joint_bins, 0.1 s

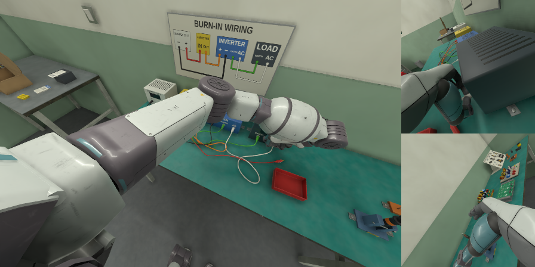R joints -7 10 70 144 71 -58 70, 361 -540 303, 87 45 -19, 43 -89 -13, 119, tips 21 -14 152, 30 130 154, 6 130 155. L joints 101 -3 -101 71 -113 112 -8, 711 -134 34, 16 1 -99, 6 -100 0, 0, tips 24 -46 133, 27 -71 136, 9 -56 79. Torso joints 468. Base. Head 26 51. Camera 190 34 623, 57 28 -77, 44 -90 0

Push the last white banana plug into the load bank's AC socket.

128 128 128 128 128 128 128 255 128 128 128 128 128 128 128 128 128 128 127 128 126 128 127 127 0 128 128 128 128 128 128 128 128 128 128 128 128 128 128 128
